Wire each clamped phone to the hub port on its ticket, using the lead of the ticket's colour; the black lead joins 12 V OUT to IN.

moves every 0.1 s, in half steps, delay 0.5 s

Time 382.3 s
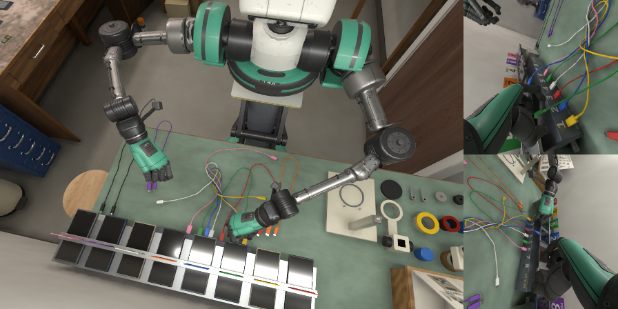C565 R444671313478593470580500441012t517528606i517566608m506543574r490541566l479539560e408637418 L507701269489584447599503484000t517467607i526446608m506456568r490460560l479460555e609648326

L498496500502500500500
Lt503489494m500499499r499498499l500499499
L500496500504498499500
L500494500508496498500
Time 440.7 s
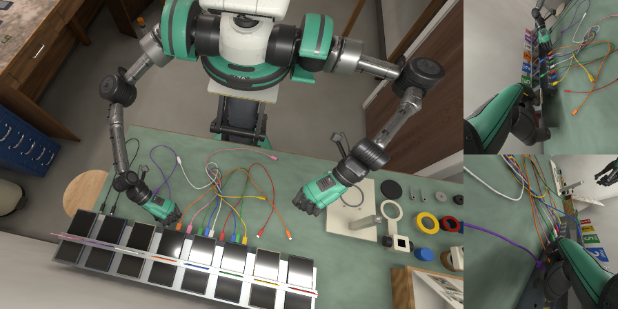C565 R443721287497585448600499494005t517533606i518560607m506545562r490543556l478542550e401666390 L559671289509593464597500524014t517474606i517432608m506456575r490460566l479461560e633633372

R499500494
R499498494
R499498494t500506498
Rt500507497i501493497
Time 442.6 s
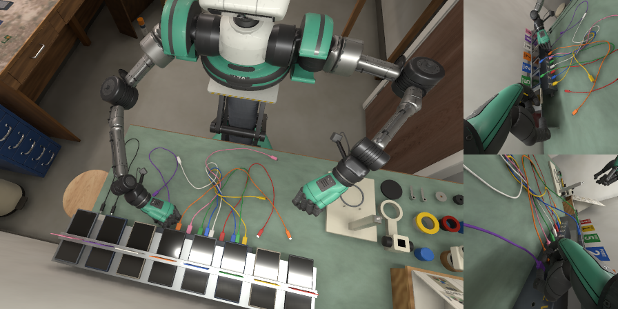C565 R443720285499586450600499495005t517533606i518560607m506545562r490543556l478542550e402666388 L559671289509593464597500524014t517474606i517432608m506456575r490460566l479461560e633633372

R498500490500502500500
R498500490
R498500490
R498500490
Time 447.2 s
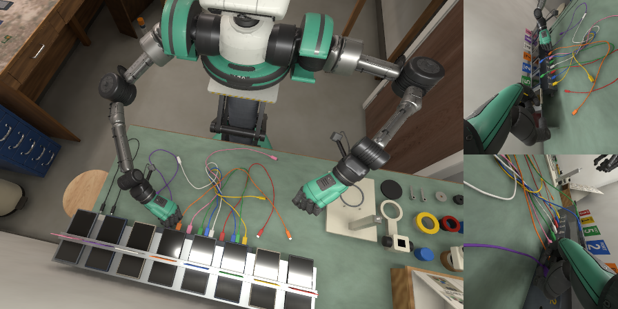C565 R444722287493587450598497481000t519537607i519556607m507544574r490540566l478539560e400666391 L559671289508593464597500524014t517474606i517432608m506456575r490460566l479461560e633633372

hold
R492496481t497497500i497509505
R493498487t496490500i496516504
R494498493t496486500i495520504
R498498498t498488500i495520503
R500496502t502497500i496516502
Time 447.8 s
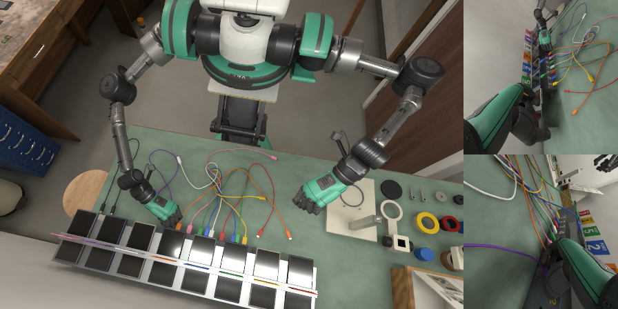C565 R444722287493587450598497481000t518537607i519556607m507544574r490540566l478539560e400666391 L559671290508593463597501524014t517474606i517432608m506456575r490460566l479461560e633633372

R507488503t503502500i497512501
R507480505
R505472511i499501500
R503462516i500494499
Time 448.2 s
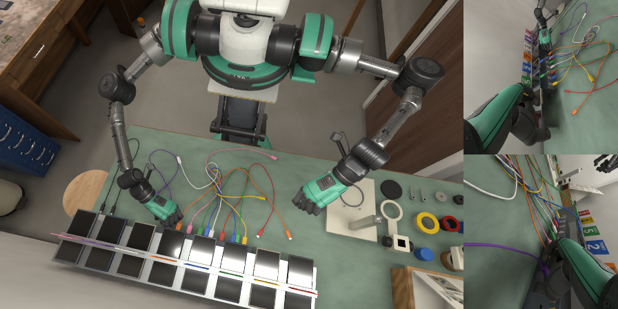C565 R443722287493586450598497481010t515528607i518563608m507544574r490540566l478539560e400666391 L559671289509593464597500524014t517474606i517432608m506456575r490460566l479461560e633633372

R501460514i501490498
R500464510i502491498
R501472506e490484502
R500480502
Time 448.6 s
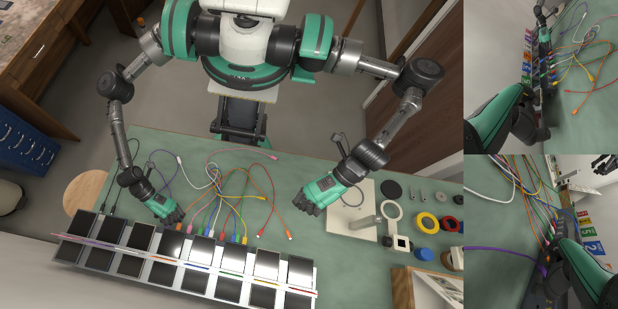C565 R444719288493586450598497481021t517526607i515579610m507544574r490540566l478539560e398665393 L559671289509593464597500524014t517474606i517432608m506456575r490460566l479461560e633633372

R500488500i500499500
hold
hold
hold
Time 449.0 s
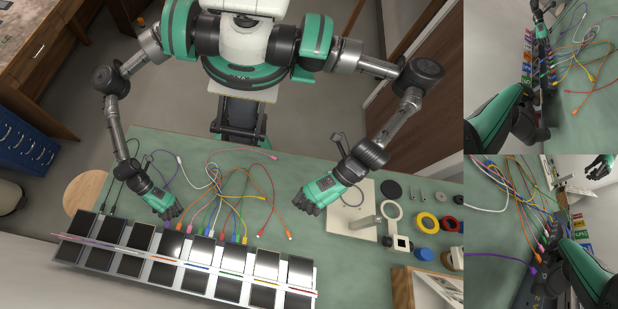C565 R444711291493586450598497481016t517526607i517569608m507544574r490540566l478539560e396662395 L559671289509593464597500524014t517474606i517432608m506456575r490460566l479461560e633633372

R495500507500502500500t499497500i499503500
R491498516500504502500t499491501i499508500
R483498526501506504500t498486505i498513505
R477498536501508506500t498484512i498516513
R469496544502512508500t499486515i499515516
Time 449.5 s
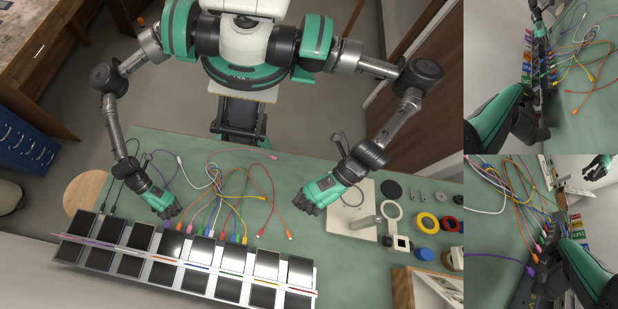C565 R444709291492586450598497480015t517526607i517568608m507544574r490540566l478539560e395660395 L559671289509593464597500524014t517474606i517432608m506456575r490460566l479461560e633633372

R464494551504516509500t500492512
R460494558505520513500
R457494563505524515500t501499502
R457496563507524513500t501499500
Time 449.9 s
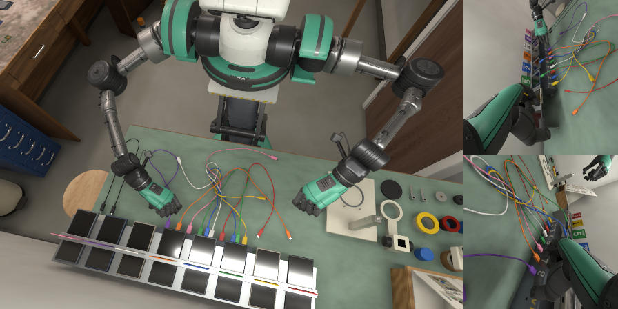C565 R443709293491586450598498479023t517521607i516573608m507544574r490540566l478539560e393659398 L559671289509593464597500524014t517474606i517432608m506456575r490460566l479461560e633633372

R458496560507520513500t500498500
R463500553507516511500t499499500
R469508546506514509500
R479520533505510505500
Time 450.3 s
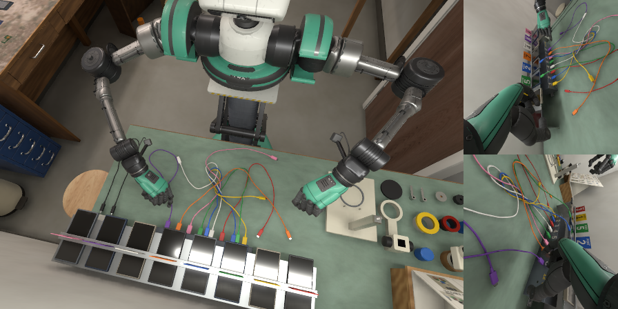C565 R434708305478586454594506467048t515505624i515591625m507544574r490540566l478539560e388653408 L559671289509593464597500524014t517474606i517432608m506456575r490460566l479461560e633633372

R486528521503508503500
R492528510502504502500
R497522503
R500512500
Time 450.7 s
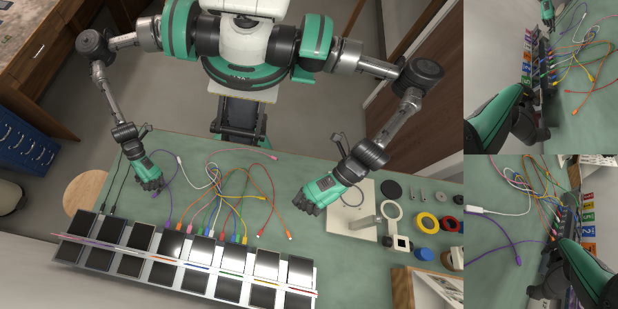C565 R424707318463585462587517453049t516503624i515591625m507544574r490540566l478539560e385645420 L559671289509593464597500524014t517474606i517432608m506456575r490460566l479461560e633633372

hold
hold
R498500500500500502500
R497504497
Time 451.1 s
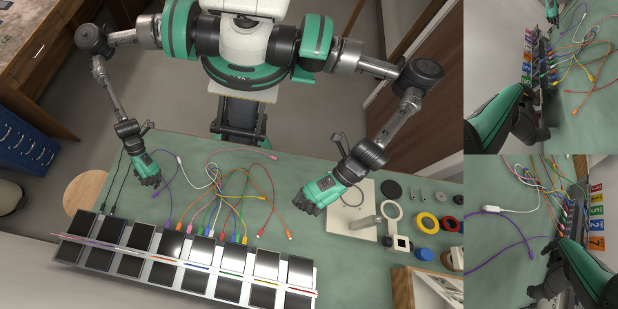C565 R420713324459585467583520449049t515503624i515591625m507544574r490540566l478539560e385644423 L559671289509593464597500524014t517474606i517432608m506456575r490460566l479461560e633633372

R494512493
R492522492
R492530490
R494534491
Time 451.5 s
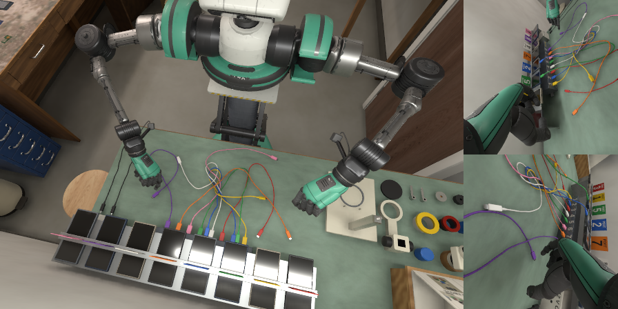C565 R420714324459585467583521449049t515503624i515591625m507544574r490540566l478539560e385644423 L559671289509593464597500524014t517474606i517432608m506456575r490460566l479461560e633633372

R495528495
R497520497
R500512498
R498512502
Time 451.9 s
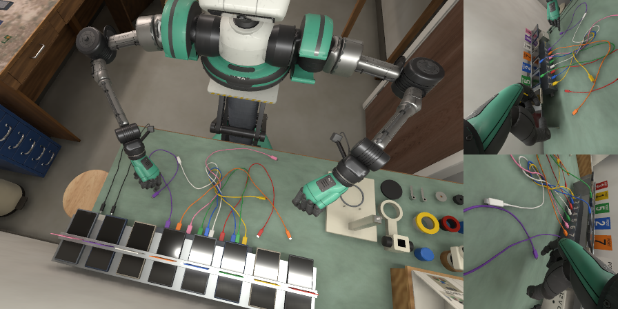C565 R419717322458585467583521449049t515503624i515591625m507544574r490540566l478539560e385646421 L559671289509593464597500524014t517474606i517432608m506456575r490460566l479461560e633633372

hold
Ri503502501
hold
hold
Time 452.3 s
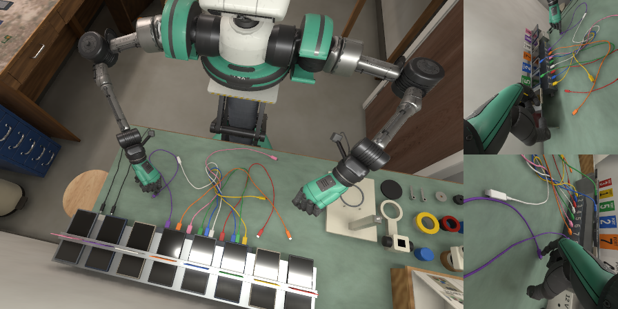C565 R418722321459585466583520449048t515504624i514590625m507544574r490540566l478539560e385649420 L559671289509593464597500524014t517474606i517432608m506456575r490460566l479461560e633633372

R489512498i504502500
R483512496
R474512495i505502500
R472512494
R468512493
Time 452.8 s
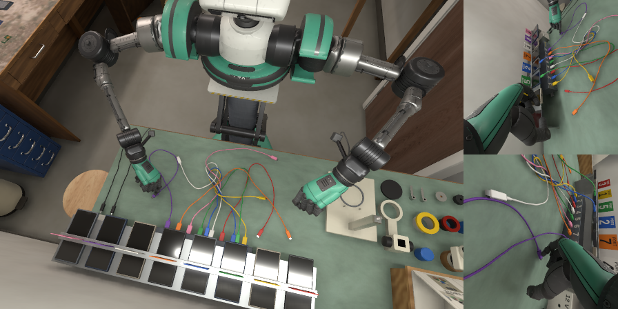C565 R419722321459584466584519449048t515503624i513589626m507544574r490540566l478539560e385649420 L559671289508593464597500524014t517474606i517432608m506456575r490460566l479461560e633633372

R463514492i504497501
R459514493
R463506492i501497501
R465502498i499497501
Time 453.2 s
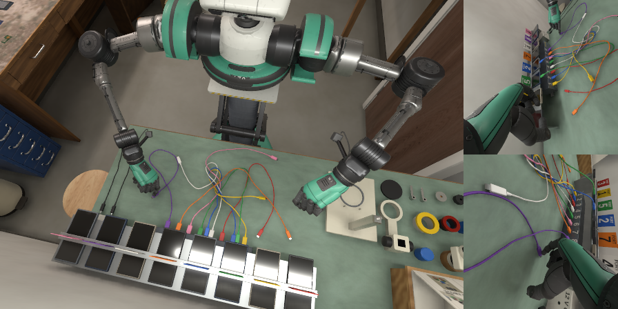C565 R417722320460585465584519449050t515503624i514592625m507544574r490540566l478539560e385648420 L559671289508593464597501524014t517474606i517432608m506456575r490460566l479461560e633633372

R465502500
R467502499i499496500
R471502500
R476502501
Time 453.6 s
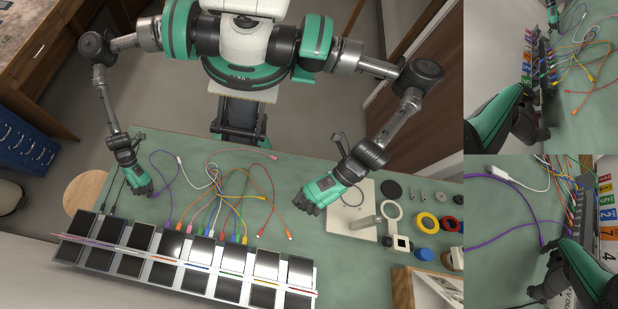C565 R409724318459585466584520449050t515504624i517592625m507544574r490540566l478539560e385648420 L559671289509593464597500524014t517474606i517432608m506456575r490460566l479461560e633633372

R482500500i500499500
hold
R496500499
hold
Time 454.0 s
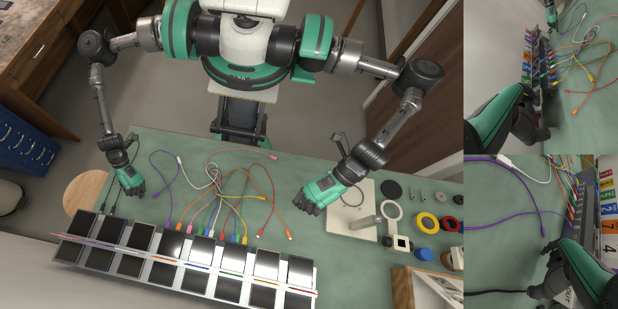C565 R402724317459585467583521449049t515504624i516590626m507544574r490540566l478539560e385648420 L559671289509593464597500524014t517474606i517432608m506456575r490460566l479461560e633633372

hold
R500488500t500501499i500498496
R504476499t500505494i500493487
R510464498503502495500t501511486i501490483
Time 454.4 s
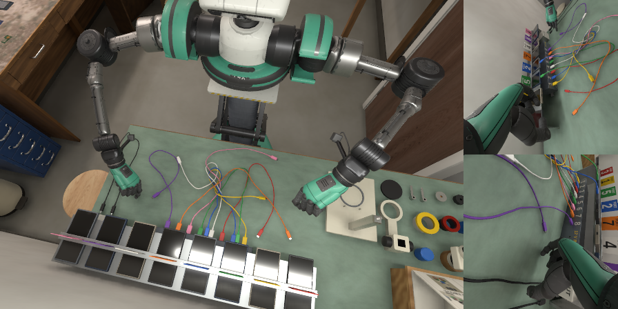C565 R399724317458585467583521449048t515503624i515589626m507544574r490540566l478539560e385647420 L559671289509593464597500524014t517474606i517432608m506456575r490460566l479461560e633633372

R520460496506508489500t501510484i501491487
R537470490510514479500t501509488i501490494
R552488486514518470500t501510494i501490498e504510470
R556496484515522466500t501510498i501495500
R556500484515522466500t501509499i501495500
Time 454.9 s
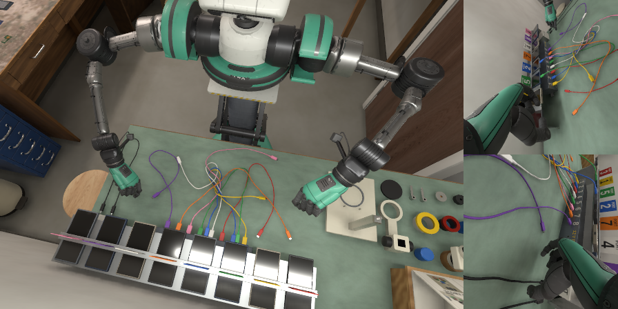C565 R400722317458585467583521449044t515506623i515584621m507544574r490540566l478539560e385647421 L559671289509593464597500524014t517474606i517432608m506456575r490460566l479461560e633633372

R554504486512520469500t499499499i500498499r500500499l500500499
R548504487508518472500t500503498i501491496m500500498r500500497l501500498
R539512491505514478500t500498500i500498500m499500500r500500499l501500500
R529520494505510485500t501502500m500500501r500500501
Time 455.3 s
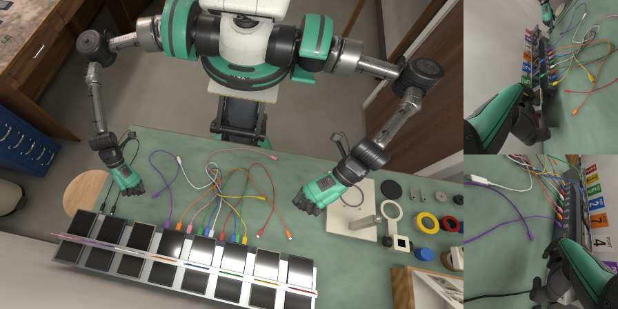C565 R407716316468592477581513442024t517519607i517571608m507544574r490540566l478539560e385647418 L559671289509593464597500524014t517474606i517432608m506456575r490460566l479461560e633633372

R518524496504506491500t500502500i500499501m500500501r500500501l500500501
R506520499501502496500t501511497i502491496m500500498r500501498l500500498
R502512500t500501500i500499500m499500500r499500500l499500500
Rt500499501i499504501m500500501r500500501l500500501
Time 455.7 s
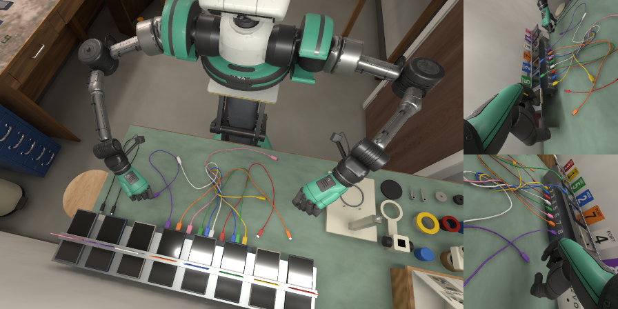C565 R420717313488599489573501431015t517525606i518566606m507544574r490540565l479539559e387651412 L559671289509593464597500524014t517474606i517432608m506456575r490460566l479461560e633633372

Rl500500501
hold
Ri500501501
hold
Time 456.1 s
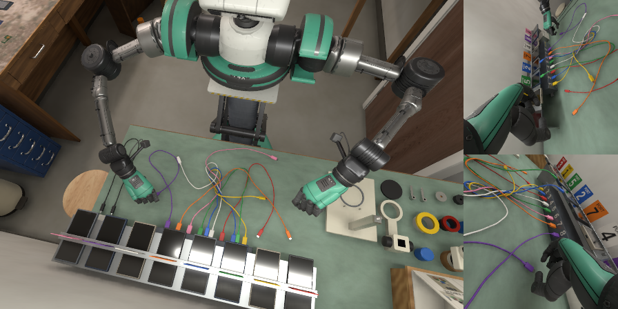C565 R424721312495600492569498428009t517529605i518562606m506544574r490540565l479539559e388654410 L559671289509593464597500524014t517474606i517432608m506456575r490460566l479461560e633633372

R500500502
R508508507500504500500
R514518509500508500500
R514530509500508498500
R508536507500506498500
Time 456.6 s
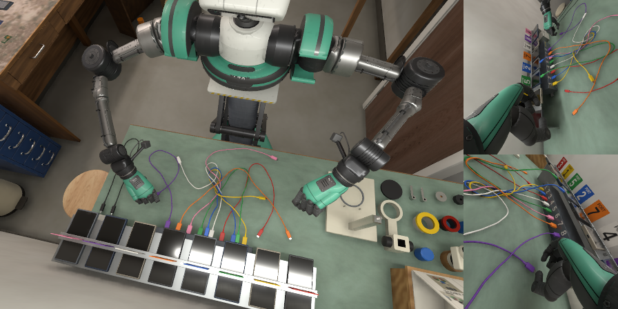C565 R424722312496600492569497428012t517528606i518566608m506544574r490540566l479539560e388654410 L559671289509593464597500524014t517474606i517432608m506456575r490460566l479461560e633633372

R503534503
R500524502
R500512500
hold
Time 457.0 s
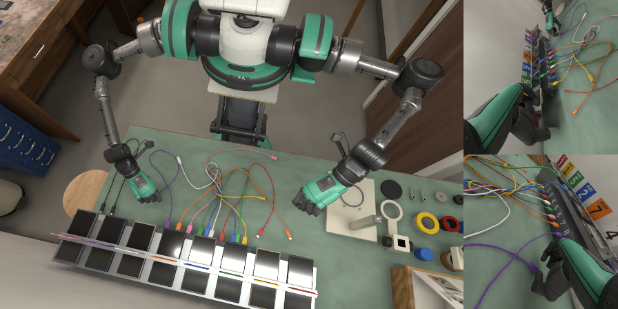C565 R426725314495600492566497425012t517528606i518566608m506544574r490540566l479539560e388654411 L559671289509593464597500524014t517474606i517432608m506456575r490460566l479461560e633633372

hold
hold
Rt500502500i500497500
Rt500505500i500495500
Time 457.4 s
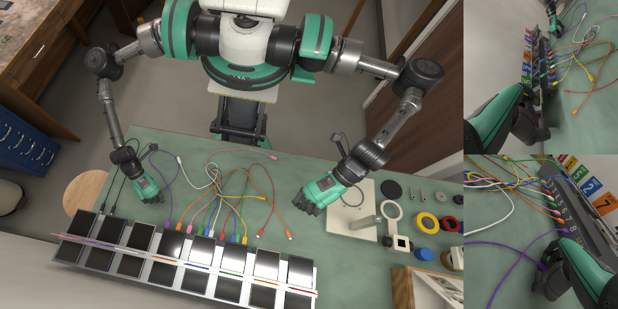C565 R427731314496600492565497424012t517528606i518565608m506544574r490540566l479539560e389657411 L559671289509593464597500524014t517474606i517432608m506456575r490460566l479461560e633633372

R500504502
Ri500495500
Ri500496501
Rt500502501i500496501
Rt500502501i500498501
Rt500501499i500498499m500500499
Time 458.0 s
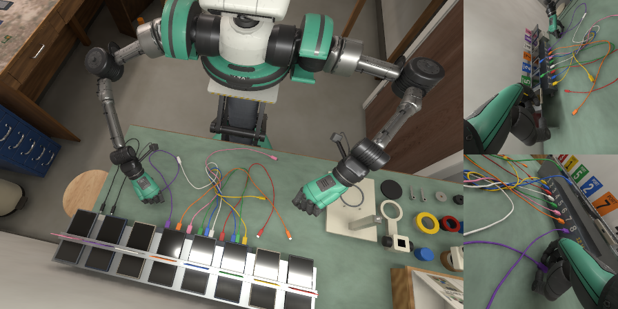C565 R427731314496600492565497424007t517531606i518562607m506544574r490540566l479539560e389657411 L559671289509593464597500524014t517474606i517432608m506456575r490460566l479461560e633633372

Rt501505497i501494497m500500497r500500497l500500498
Rt501509494i502490494l501500497
Rm500500497r500500497
Rt501511495i502489495m500500497r500500497l501501497
Rm500500497r500500497
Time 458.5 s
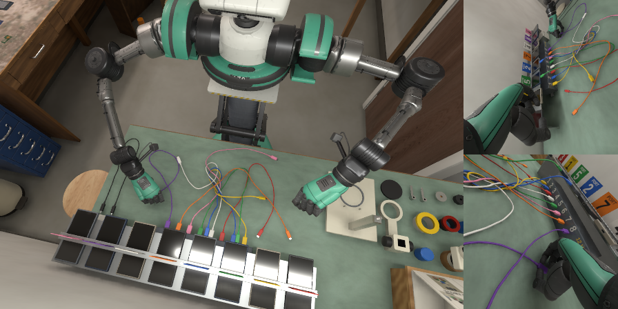C565 R427731314496600492565496424003t517534607i518558608m506544574r490540566l479539560e389657411 L559671289509593464597500524014t517474606i517432608m506456575r490460566l479461560e633633372

Rm500500497r500500497l500500498
R500504502500500502500m500500497r500500497l500500498
hold
Ri502489494m500500497r500501497l500501498
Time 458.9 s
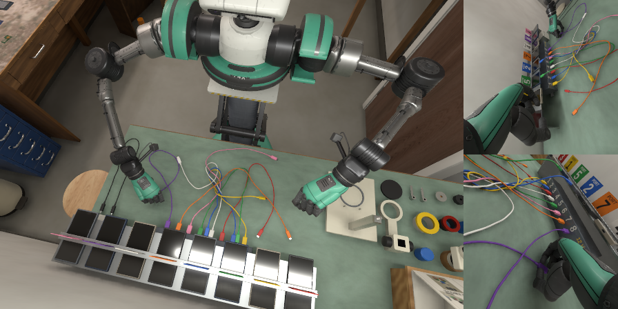C565 R427731314496600492565497424002t517534605i518558607m506544572r490540564l479539557e389657411 L559671289509593464597500524014t517474606i517432608m506456575r490460566l479461560e633633372

hold
hold
R494498501500502500500m500501498r499501499l500501499
R487494499500506500500
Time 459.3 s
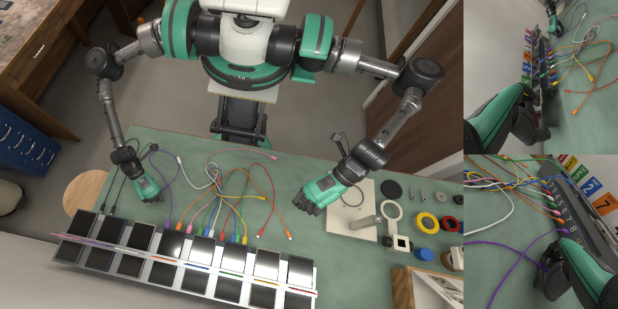C565 R427731314496600492565497424002t517534606i518558607m507544568r491540560l479540554e389657411 L559671289509593464597500524014t517474606i517432608m506456575r490460566l479461560e633633372

R478490495500510500500
R472488494500512500500r500501499l500501499
R466490493500516500500
R461494492500518500500
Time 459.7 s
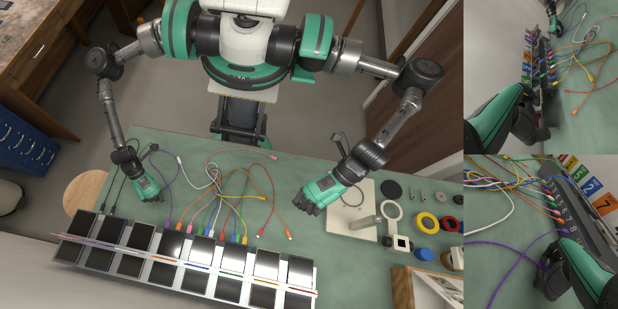C565 R427731314495600492565497424002t517534606i518558607m507544565r491541557l479541552e389657411 L559671289509593464597500524014t517474606i517432608m506456575r490460566l479461560e633633372

R459498491500518500500
R459502491500518500500
R463504492500518500500
R470506492500516502500
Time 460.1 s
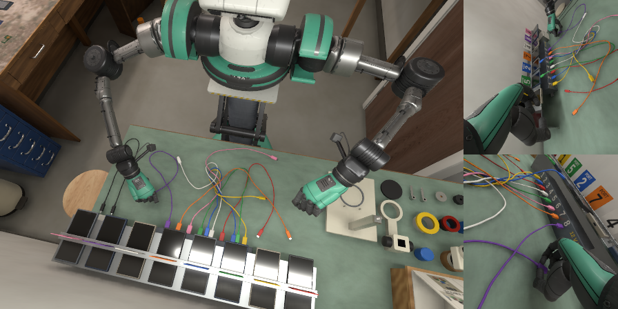C565 R422729313495600492559497419002t517534606i518557608m507545563r490542556l478542551e388655412 L559671289509593464597500524014t517474606i517432608m506456575r490460566l479461560e633633372

R478508495500510502500
R485508497500506500500e499496496
R492506500500504500500
hold
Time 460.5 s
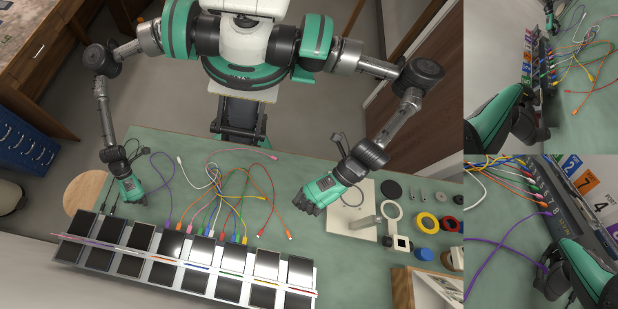C565 R413729311494600493547497412002t517534606i518557608m507545563r490542556l478542551e388655413 L559671289509593464597500524014t517474606i517432608m506456575r490460566l479461560e633633372

hold
R502498500t501508496i502492496r500501500
Rt500503499i500497499r500501500
R502498500t500499500i500501500r500499500
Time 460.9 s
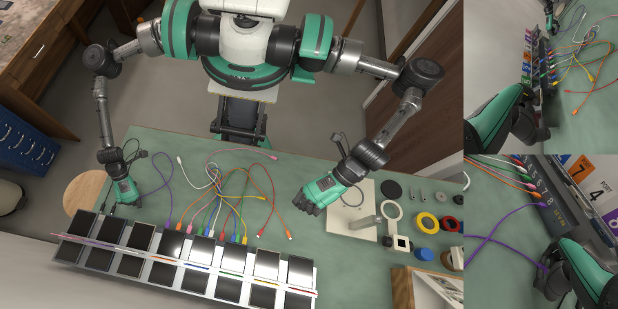C565 R409731310493600494540497409002t517534606i518557608m507545563r490542556l478542551e388655412 L559671289509593464597500524014t517474606i517432608m506456575r490460566l479461560e633633372

Rt500498500r500499500
R500492502t500498500i500502500
R500488500t500497500i499503500
R500490500t500494500i499507500m500500502r500500501l500499501
